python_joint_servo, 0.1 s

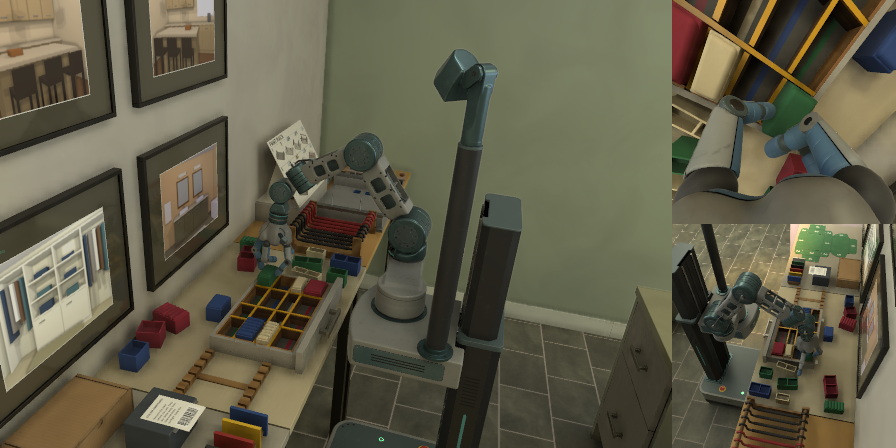R joints 84 -82 30 101 -11 44 15, 500 -137 866, 8 13 -99, 98 -18 6, 39, tips 0 -28 158, -18 0 125, 0 30 158, -130 0 131. Torso joints 561. Base. Camera -83 1344 1749, 22 -88 -41, -96 -28 7
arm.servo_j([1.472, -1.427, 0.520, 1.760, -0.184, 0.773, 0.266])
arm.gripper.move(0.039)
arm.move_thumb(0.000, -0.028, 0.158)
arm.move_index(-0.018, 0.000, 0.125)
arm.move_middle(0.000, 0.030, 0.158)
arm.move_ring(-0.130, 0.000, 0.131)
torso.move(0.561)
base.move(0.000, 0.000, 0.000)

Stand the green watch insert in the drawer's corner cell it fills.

arm.servo_j([1.471, -1.427, 0.553, 1.776, -0.175, 0.725, 0.254])
arm.gripper.move(0.024)
arm.move_thumb(0.000, -0.025, 0.156)
arm.move_middle(0.000, 0.024, 0.156)
arm.move_ring(-0.131, 0.000, 0.131)
